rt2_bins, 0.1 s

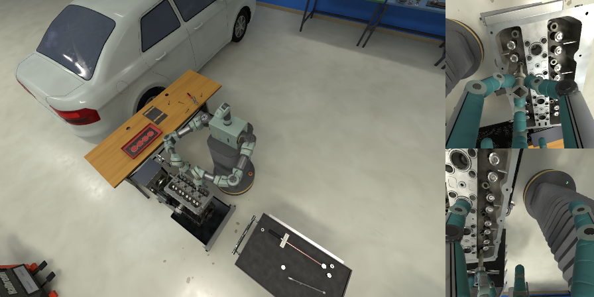R 462 -151 1025, -13 9 -99, -95 27 15, 142, tips 0 -82 147, 71 41 147, -71 41 146. L 519 12 1015, 18 -1 -98, 93 32 16, 17, tips 0 16 145, 14 -8 145, -14 -8 145. Base. Camera 759 556 2515, -37 -33 -87, -55 83 -9

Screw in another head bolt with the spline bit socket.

0 128 128 128 128 128 128 0 128 128 128 128 128 128 128 128 128 129 142 128 128 128 128 252 128 128 128 128 128 128 127 128 128 128 128 128
